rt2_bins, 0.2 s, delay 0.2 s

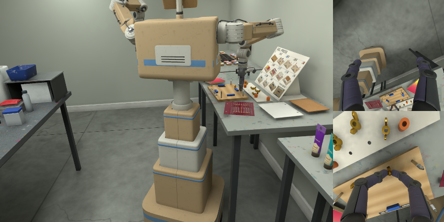R 343 -310 871, 0 0 -100, -100 8 0, 6, tips 0 -9 144, 0 13 146. L 392 429 1130, 0 0 -100, 99 -12 0, 126, tips 0 75 146, 0 -74 147. Base. Camera -1276 -420 1412, 85 35 -40, 35 -93 -6

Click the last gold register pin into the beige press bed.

0 128 128 126 129 131 128 255 128 128 128 128 128 128 128 128 128 128 128 128 0 128 128 128 128 128 128 128 128 128
